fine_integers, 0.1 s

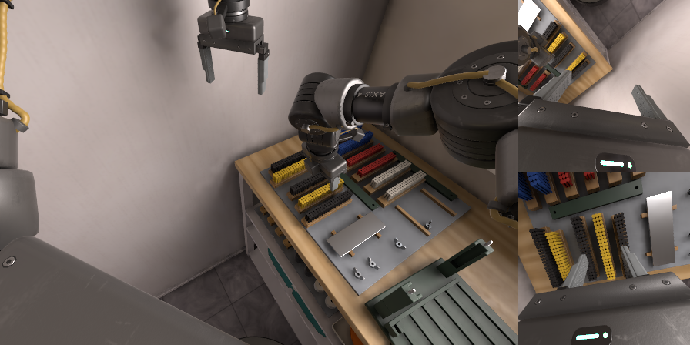R 587 25 117, 24 -19 -95, -61 -79 0, 60. L 554 261 364, 0 0 -100, 0 100 0, 110. Base. Camera 122 30 631, 61 25 -76, 38 -93 0
58723,2525,11674,28470,-9691,4501,6014,55372,26104,36401,6,-31409,10,11000,0,0,0

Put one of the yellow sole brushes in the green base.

58702,2629,9455,28522,-9569,4507,3314,55364,26080,36408,6,-31407,6,11000,-12,0,-6
